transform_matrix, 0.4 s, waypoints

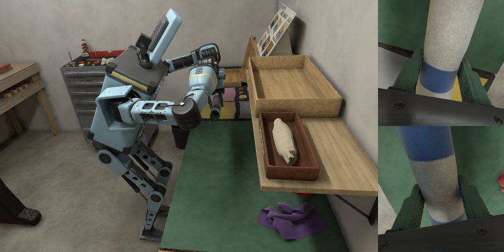R 478 -85 258, 18 -1 -98, 98 -2 18, 44. L 480 72 258, 19 0 -98, -98 4 -19, 44. Base. Camera 541 -1221 833, -16 84 -52, 99 13 -8
right matrix: 0.016 0.984 0.179 0.478 1.000 -0.015 -0.007 -0.085 -0.004 0.179 -0.984 0.258; gripper: 0.044
left matrix: -0.039 -0.981 0.191 0.480 -0.999 0.040 0.005 0.072 -0.012 -0.191 -0.982 0.258; gripper: 0.044
base: 0.000 0.000 0.000

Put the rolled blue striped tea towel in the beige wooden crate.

right matrix: 0.025 0.983 0.179 0.478 1.000 -0.024 -0.009 -0.086 -0.004 0.180 -0.984 0.299; gripper: 0.034
left matrix: -0.047 -0.981 0.189 0.481 -0.999 0.049 0.008 0.072 -0.017 -0.189 -0.982 0.298; gripper: 0.034
